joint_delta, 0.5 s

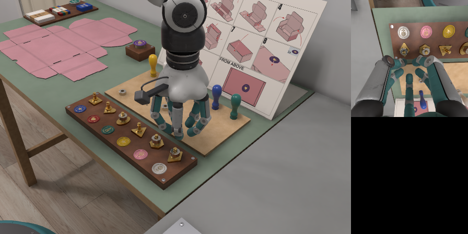R joints 31 46 93 0 41 -79, 555 -291 79, 0 0 -100, 67 74 0, 29, tips 0 -22 147, 22 -7 146, 13 18 147, -13 18 147, -21 -7 147. Torso joints 726. Camera 248 -753 527, 43 67 -61, 85 -53 1

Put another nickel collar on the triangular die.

R413568392497536680501t500500500i501500500m500500500r500500500l500500500
